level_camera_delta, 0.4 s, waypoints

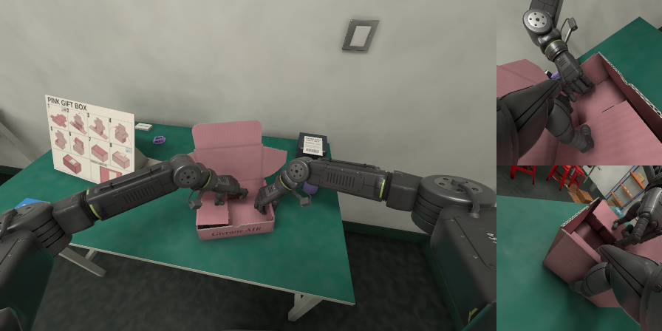R 65 576 351, 6 100 2, -99 6 -12, 8, tips 13 30 104, 18 48 105, 3 52 104, -11 51 102, -23 50 91. L -51 522 352, 7 100 3, -96 8 -28, 31, tips 13 -9 91, 13 -70 92, 5 -37 63, -8 -34 56, -18 -33 50. Base. Camera 601, 0 71 70, 100 0 0

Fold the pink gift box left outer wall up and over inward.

R500502500499500500492t501507498i500496498m500500500r500500500l500500500 L491482499502499496501t500501500i500500500m500500500r500500500l499500500 B500500500
